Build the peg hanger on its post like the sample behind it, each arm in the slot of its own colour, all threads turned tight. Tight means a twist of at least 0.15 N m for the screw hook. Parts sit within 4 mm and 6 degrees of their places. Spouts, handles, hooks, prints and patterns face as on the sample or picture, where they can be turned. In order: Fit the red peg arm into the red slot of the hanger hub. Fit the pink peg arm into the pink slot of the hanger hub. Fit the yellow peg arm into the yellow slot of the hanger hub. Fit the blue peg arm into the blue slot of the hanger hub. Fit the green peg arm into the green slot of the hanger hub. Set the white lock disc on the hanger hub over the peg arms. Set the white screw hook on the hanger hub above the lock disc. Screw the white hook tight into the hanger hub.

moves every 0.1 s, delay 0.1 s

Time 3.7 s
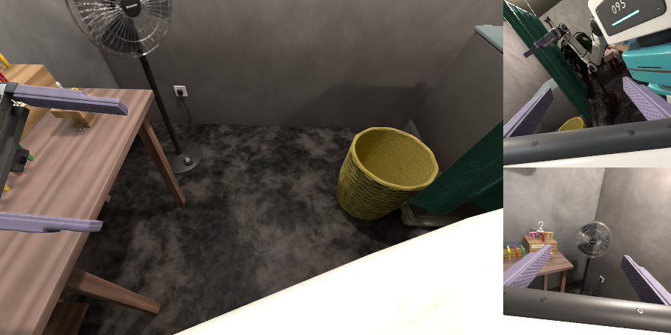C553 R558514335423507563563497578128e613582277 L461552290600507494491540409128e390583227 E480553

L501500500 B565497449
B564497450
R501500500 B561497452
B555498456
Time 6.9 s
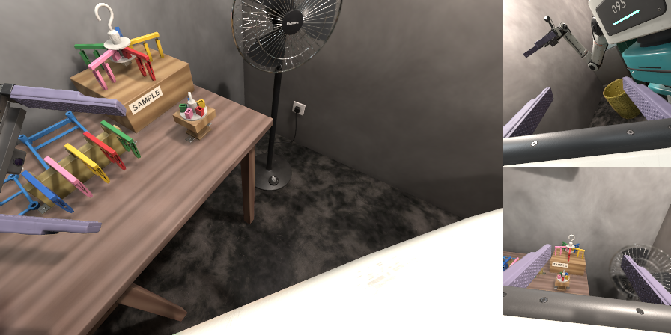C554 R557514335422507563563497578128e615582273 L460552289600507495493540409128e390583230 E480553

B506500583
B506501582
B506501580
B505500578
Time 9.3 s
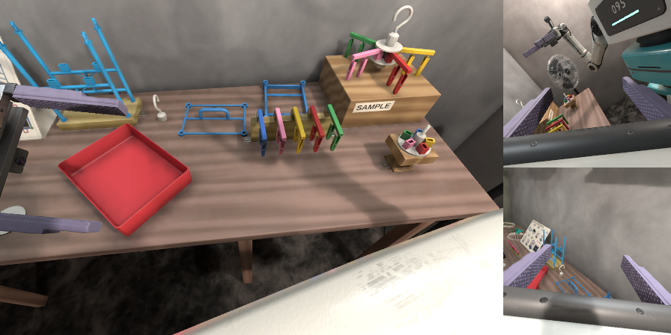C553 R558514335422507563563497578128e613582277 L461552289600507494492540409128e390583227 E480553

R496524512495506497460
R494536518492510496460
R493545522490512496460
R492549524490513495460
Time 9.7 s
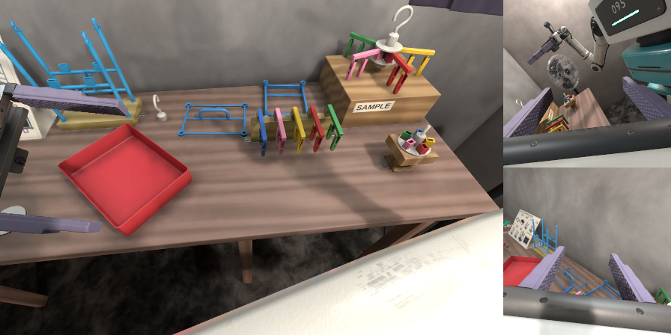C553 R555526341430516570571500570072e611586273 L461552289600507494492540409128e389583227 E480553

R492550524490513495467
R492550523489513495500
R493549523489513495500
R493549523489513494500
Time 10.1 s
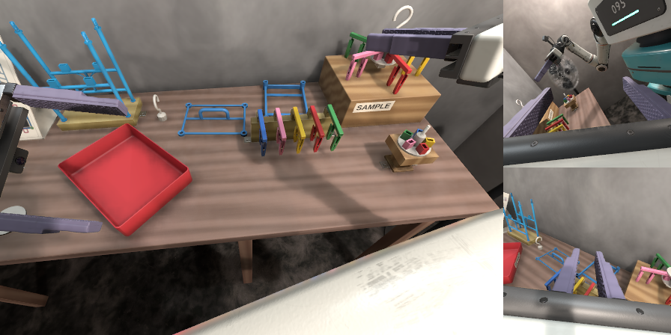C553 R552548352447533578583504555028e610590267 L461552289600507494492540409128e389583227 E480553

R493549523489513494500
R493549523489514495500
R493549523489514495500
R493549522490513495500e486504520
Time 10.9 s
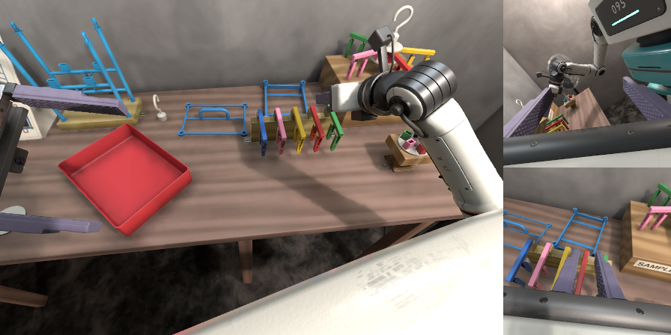C553 R545594372486563576599501517028e601592278 L461552289600507494492540409128e389583227 E480553

R497527509495506498500
R499514504497503498500
hold
R500500500500500500500
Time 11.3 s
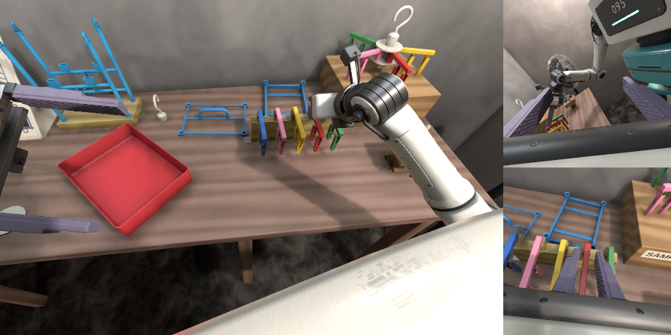C553 R544601374492567573599499511028e597594280 L461552289600507494492540409128e389583227 E480553

R500500500
R500501500
R499506502e505496500
R499512505e509493501
R500513507e509493501
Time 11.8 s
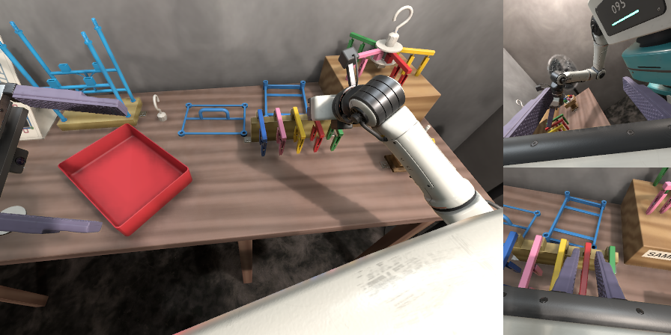C553 R544604375492567574599499511028e599592280 L461552289600507494492540409128e389583227 E480553

R500512506e508494502
R499507503e505496501
Re502498500
hold
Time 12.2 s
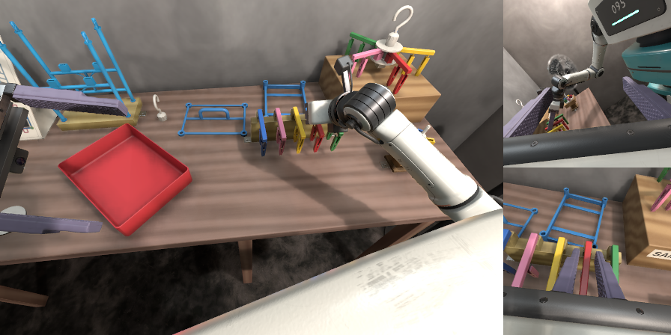C554 R544607377492567574599499511028e601591281 L461552289600507494492540409128e390583227 E480553

R500500500500500500472
R500500500
hold
hold
hold
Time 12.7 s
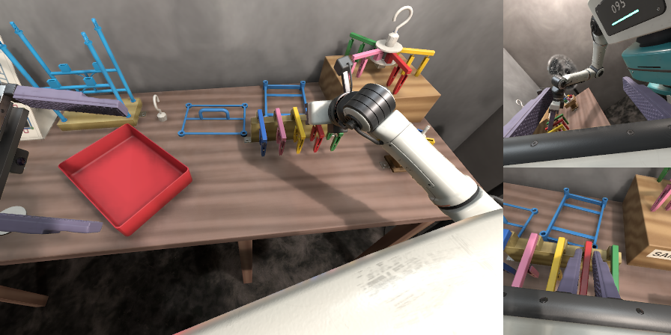C553 R544608377492567574599499511011e601591281 L461553289600507494492540409128e390583227 E480553

hold
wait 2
R500489500
R500477500
R500464499
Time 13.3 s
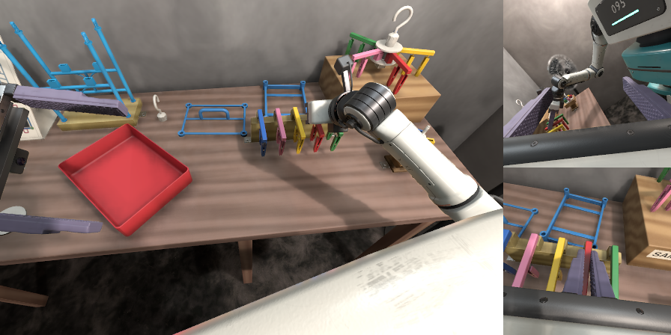C554 R544604377492567574599500511011e601589283 L461553289600507494492540409128e389583227 E480553

R503457498
R515457493
R528463486499500500500
R539473479
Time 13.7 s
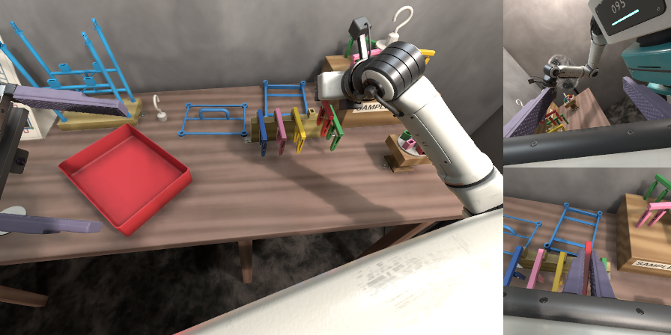C554 R548587374492567574599499511011e605583287 L461553289600507494492540409128e390583227 E480553

R544483476498500500500e530490474
R546488475e524497468
R547490475498501500500e518502466
R547490474498501499500e510506468
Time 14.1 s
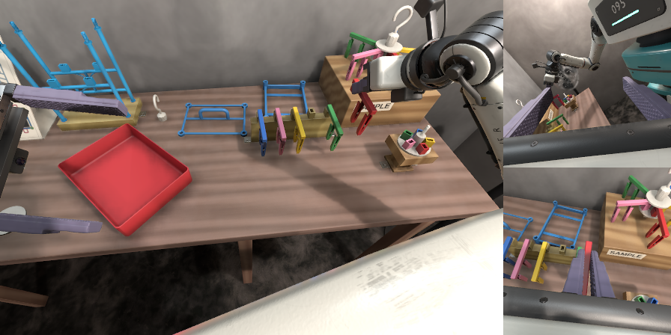C553 R565579365491568572599500512011e614580278 L461552289600507494492540409128e389583227 E480553

R547490474
R548490475498501499500
R548491475e504504475
R548494475498501500500e507500471
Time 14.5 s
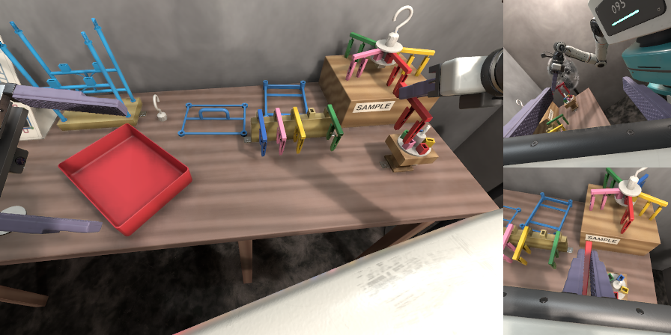C553 R585574354492570571599500511011e617584264 L461552289600507494492540409128e389583227 E480553

R547499475498501500500e508497467
R539516480e498507464
R528535486
R515548493499500499500
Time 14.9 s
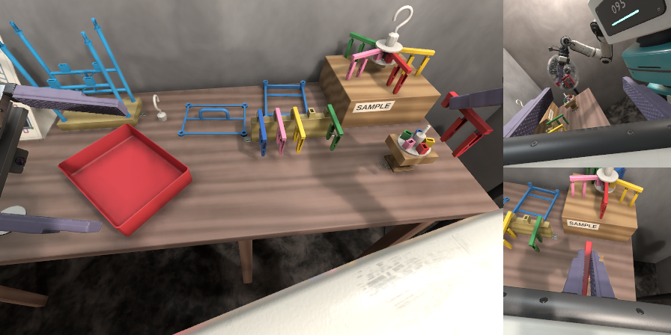C553 R604575344492571570599500511011e618585251 L461552289600507494492540409128e389583227 E480553

R505551497
R501543499
R500531500500501500500
R500517500
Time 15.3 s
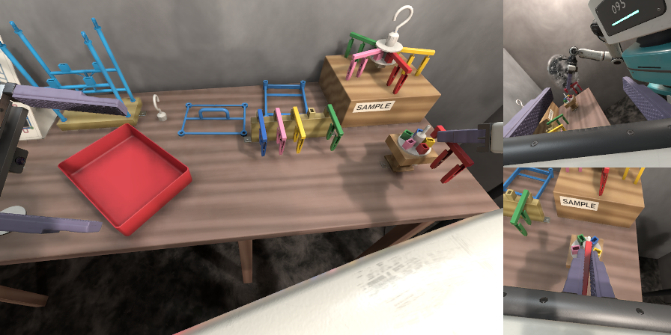C553 R608597342493572569599500511011e607595236 L461552289600507494492540409128e389583227 E480553

hold
hold
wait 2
R500501500
R500503500501499500500
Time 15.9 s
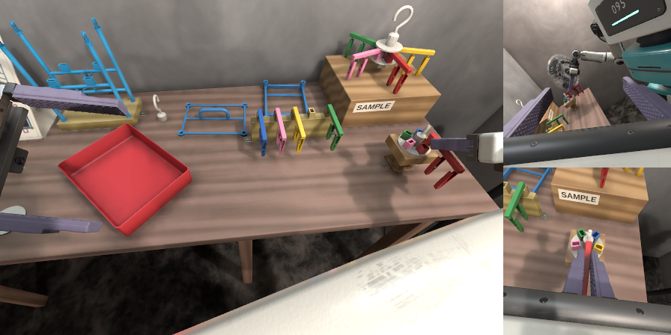C553 R608599342493572569599500511011e606595235 L461552289600507494492540409128e389583227 E480553

R500506500
R500508500
R500510500
R500511500
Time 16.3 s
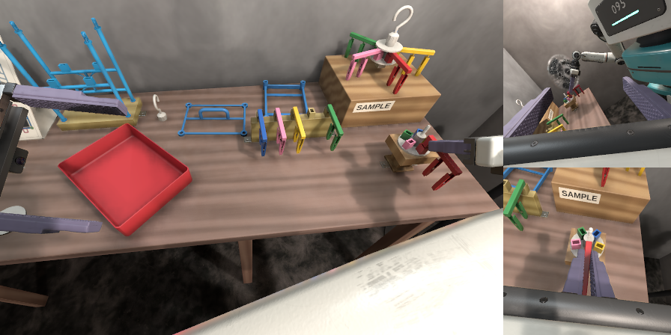C553 R608602342492571570599500512011e605596234 L461552289600507494492540409128e389583227 E480553

R500510499
R500508499
R500504500
hold
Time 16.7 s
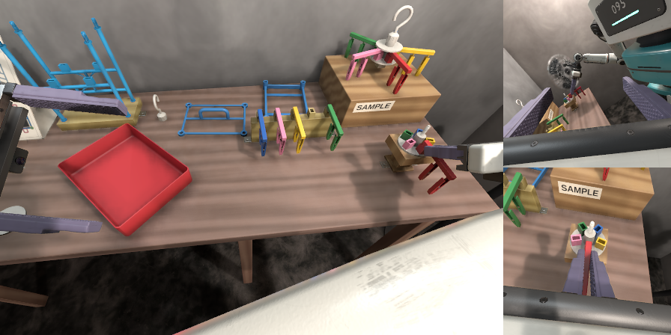C553 R608606342492571570599500512011e603597232 L461552289600507494492540409128e389583227 E480553

hold
R500501500499500500517
hold
hold
hold
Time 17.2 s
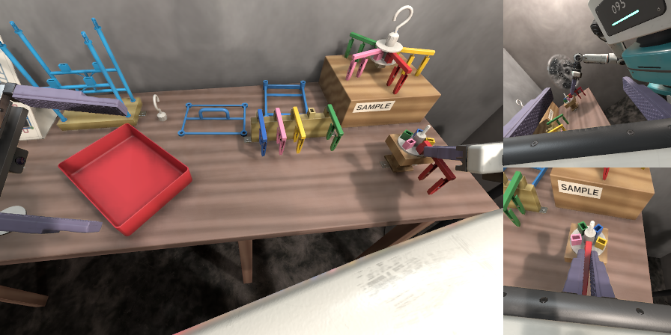C553 R608606342492571570599499511011e603597232 L461552289600507494492540409128e390583227 E480553

hold
hold
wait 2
R500486500
R497472501
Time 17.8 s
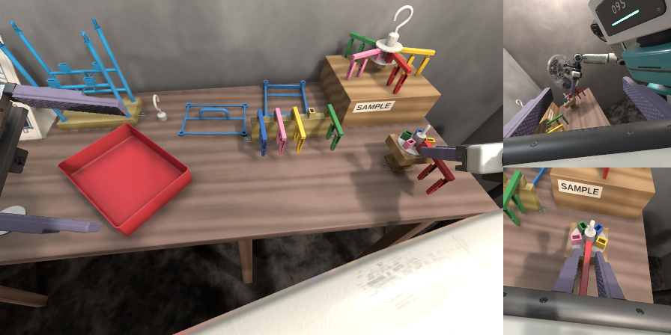C553 R608606342492572569599500511028e604596233 L461552289600507494492540409128e389583227 E480553

R487465505501500500500
R475465509
R462478513501500501500
R453493516502500501500
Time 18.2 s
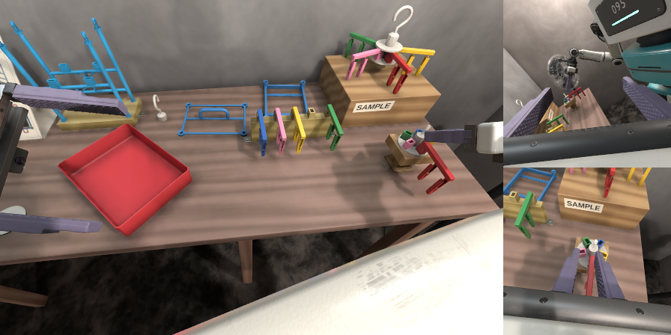C553 R600591345493571570599499511028e610593243 L461552289600507494492540409128e389583227 E480553

R450501517
R449504517502500500500e494504525
R449505517502500501500
R449505517502499501500
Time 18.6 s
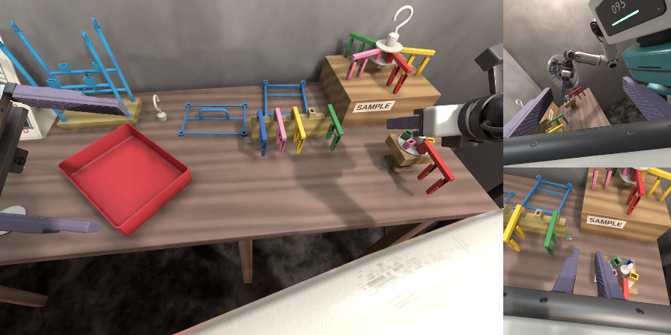C553 R581592351493569572599499511028e609594251 L461552289600507494492540409128e389583227 E480553

R450505517502499501500
R450505517502500501500
R449505517502499501500
R448505517502499501500e485497536
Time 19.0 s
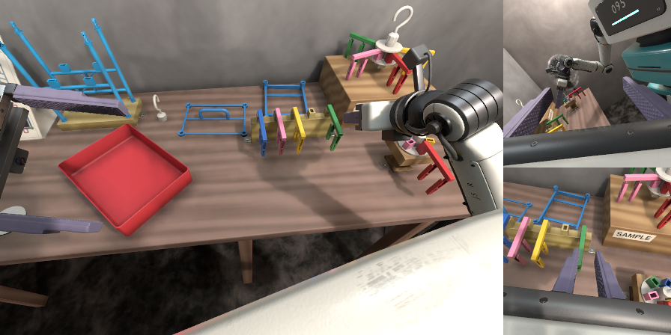C553 R559594359492567574599500510028e603596266 L461552289600507494492540409128e389583227 E480553

R450505516502499501500e504477544
R453505514e515460550
R456507513501499501500e509455550
R458508514501499501500e498459546
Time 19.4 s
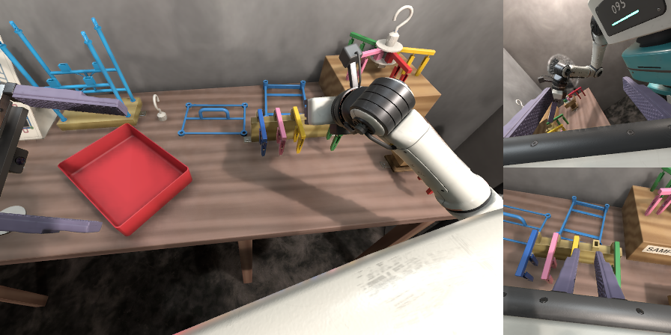C554 R537595366492565576599500511028e602587285 L461552289600507494492540409128e389583227 E480553

R463510513e491465539
R472513510500499501500e492471529
R483513505e496479518
R492508502e498489508
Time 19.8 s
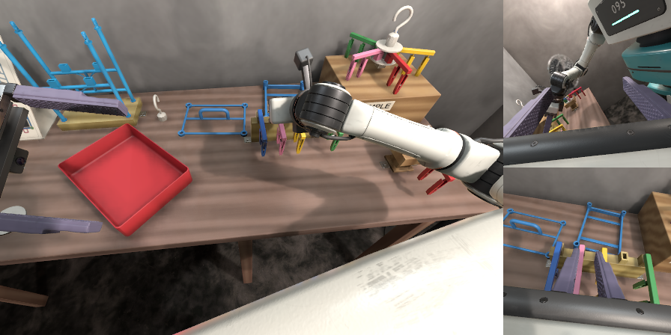C553 R520600371492563577599500511028e598570304 L461552289600507494492540409128e390583227 E480553

R498503500
hold
R500501499500500500500
hold
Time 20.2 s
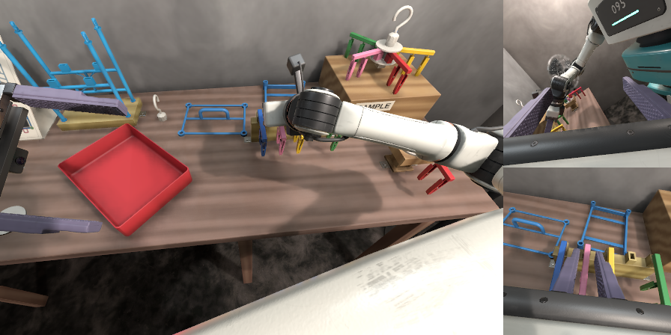C553 R519601372491563577599501511028e598569304 L461552289600507494492540409128e389583227 E480553

hold
R500506503e501495502
R500512506e502491504
R500513507e501490505
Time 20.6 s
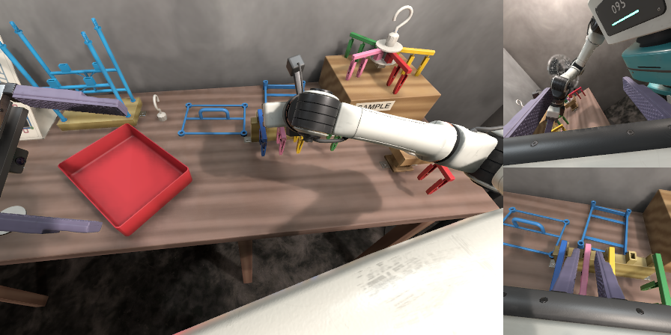C553 R519603372491563577599501511028e598569305 L461552289600507494492540409128e389583227 E480553

R499511505e500491505
R499506503e500494503
R500502501
hold
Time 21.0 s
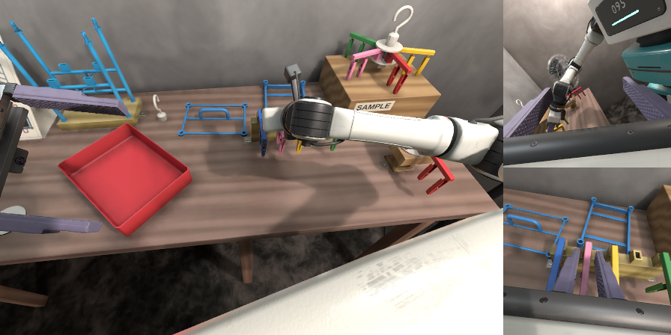C553 R519607374491563577599500511028e598565307 L461552289600507494492540409128e390583227 E480553

R500501499500500500472
hold
hold
hold
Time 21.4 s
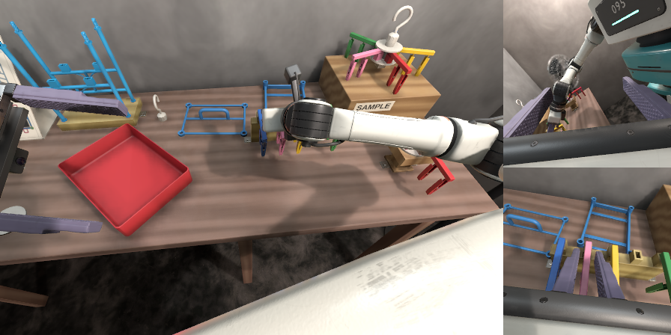C553 R519607374491563577599500511020e598565306 L461552289600507494492540409128e390583227 E480553

hold
hold
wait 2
R500489500
R501477500
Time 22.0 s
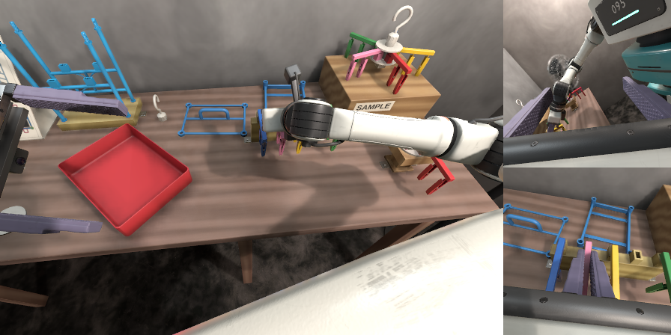C554 R519606374491563577599500511011e598565307 L461552289600507494492540409128e389583227 E480553

R505466499500502500500
R510459498500505500500
R513454497499506500500
R515452496499507500500
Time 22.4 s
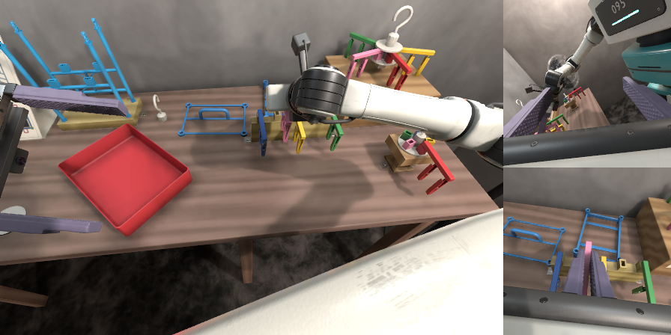C553 R523588373495564577600501506011e599559309 L461552289600507494492540409128e390583227 E480553

R523459494499511500500e500481507
R532471491500515500500e504480504
R538486489500517500500e508479500
R540499489499518500500e511482497
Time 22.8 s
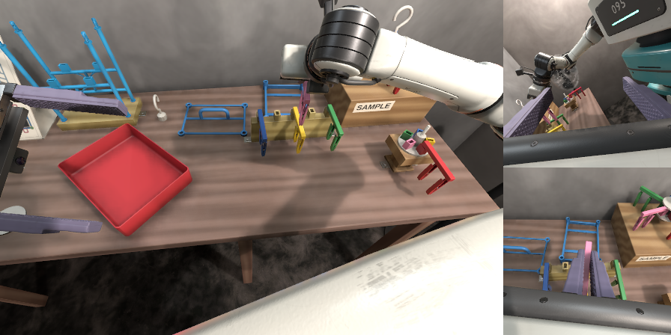C553 R536575369510564576599501485011e601550310 L461552289600507494492540409128e390583227 E480553

R540508489499519500500e511484496
R539512488499519500500e512485495
R539512487499519501500e511487494
R539512487498518501500e510489493
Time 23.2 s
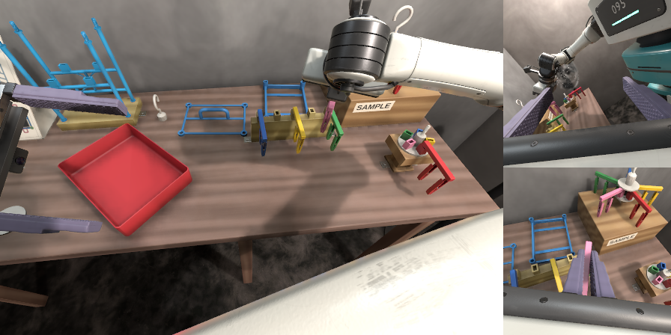C553 R553579364531565569591502458011e606544308 L461552289600507494492540409128e389583227 E480553

R539512487498518500500e510489493
R539512486499519500500e510490493
R539511486499519500500e512497491
R539511486499518500500e511500490
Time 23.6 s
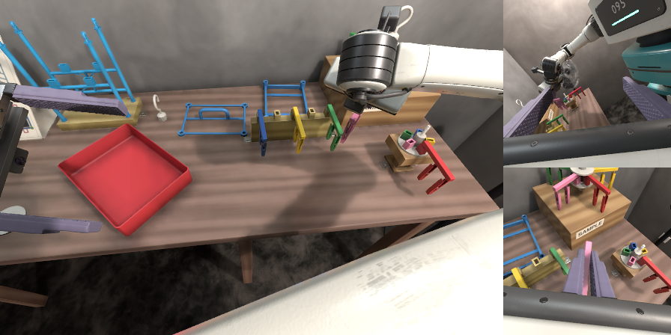C553 R568584359546566559578502437011e610540305 L461552289600507494492540409128e390583227 E480553

R538513486499518500500e512495490
R538515486499518500500e510496490
R537518486499518501500e510500489
R536523486499518501500e509501490
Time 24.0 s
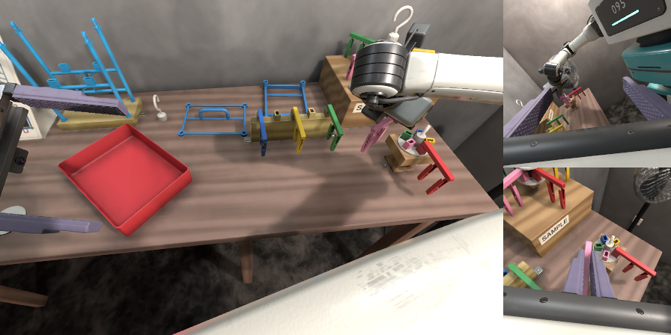C553 R587592352561567541555501416011e616539299 L461552289600507494492540409128e390583227 E480553

R528522489499514500500e506502493
R519518493499509500500e504503495
R509511496500504500500
R502503498500501500500
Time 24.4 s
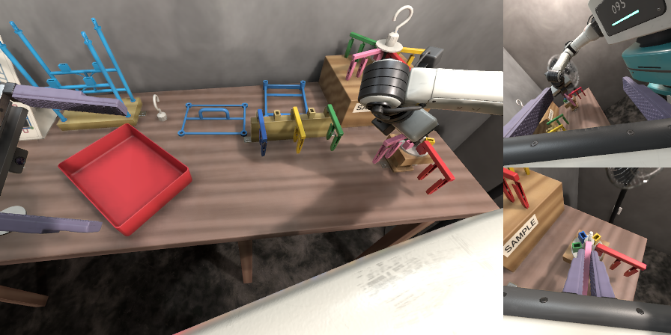C553 R596599349567568531541500409011e618540297 L461552289600507494492540409128e389583227 E480553

R500500500
hold
hold
R499501500
R499503500
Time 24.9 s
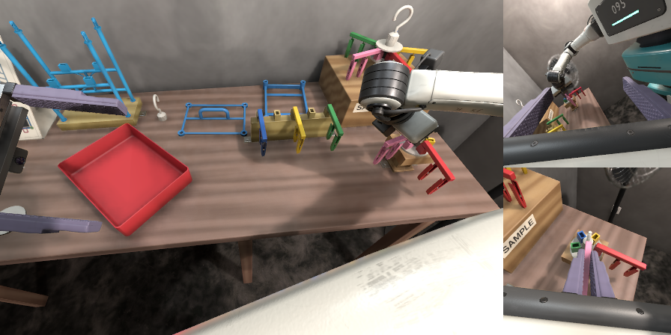C553 R596599349567568530541500409011e618540297 L461552289600507494492540409128e389583227 E480553

R499506500
R500508500
R500510500
R500511500
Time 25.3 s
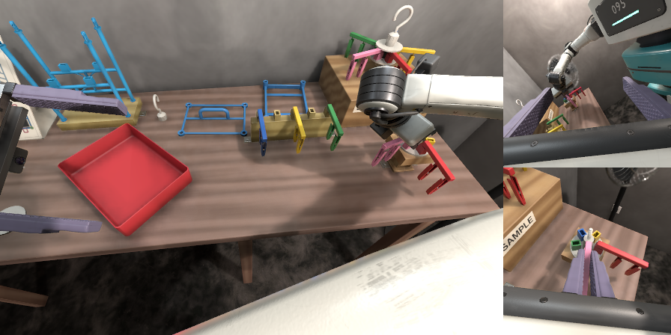C553 R596601349567568530541500409011e618541297 L461552289600507494492540409128e389583227 E480553

R500510500
R500507500
R499504500
hold
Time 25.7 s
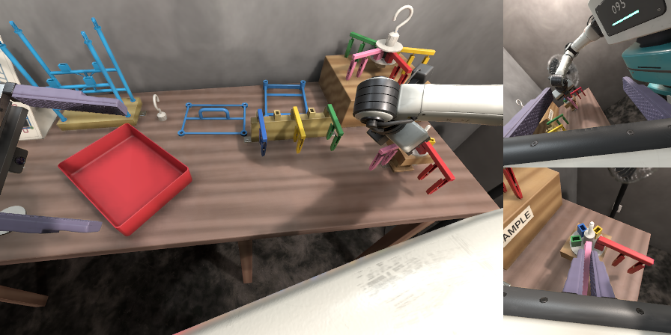C553 R596606349567568530541500409011e617542298 L461552289600507494492540409128e389583227 E480553

hold
R500501500
R500501500500500500517
hold
hold
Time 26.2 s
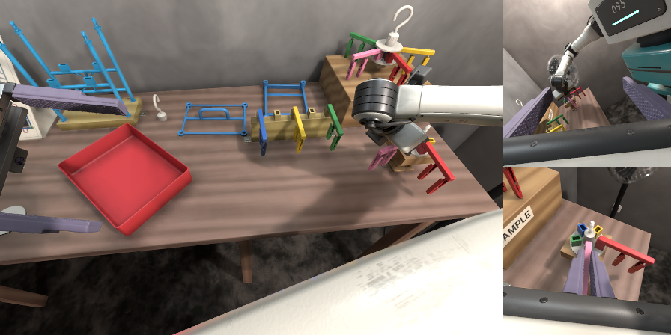C553 R596606349567567531541500409011e617542298 L461552289600507494492540409128e389583227 E480553

hold
hold
hold
hold
